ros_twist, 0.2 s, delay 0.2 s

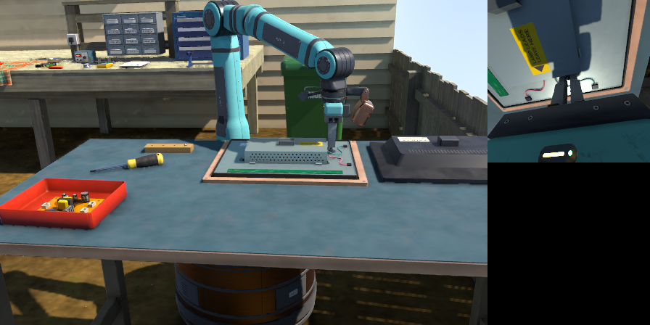R 410 324 896, 0 -1 -100, -100 2 0, 8. Base. Camera 1706 240 1296, -93 -12 -33, -12 99 -4

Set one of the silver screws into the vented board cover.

twist: {linear: {x: 0.001, y: 0.001, z: 0.031}, angular: {x: 0.00, y: 0.00, z: 0.00}}
gripper: {position: 0.000}
cmd_vel: {linear: {x: 0.000, y: 0.000}, angular: {z: 0.00}}
